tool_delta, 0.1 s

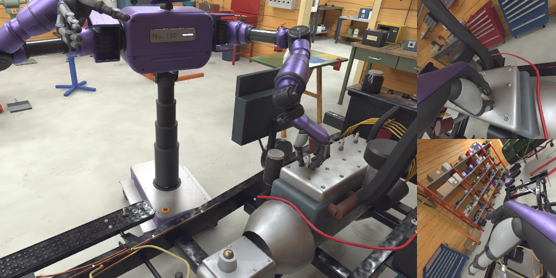R -357 184 1140, 80 27 -54, -58 14 -80, 168, tips 26 -19 216, 37 182 218, 7 183 219, -22 184 213, -49 181 180. L 503 784 1259, 2 100 2, -96 1 27, 26, tips 26 -56 218, 37 -107 219, 7 -108 219, -22 -109 213, -48 -113 191. Camera 1677, 2 47 88, 100 -5 0

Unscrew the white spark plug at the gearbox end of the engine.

R500500499499500500500t500500500i500500500m500500500r500500500 L498502499499502548499t500500500i500500500m500500500l500501500
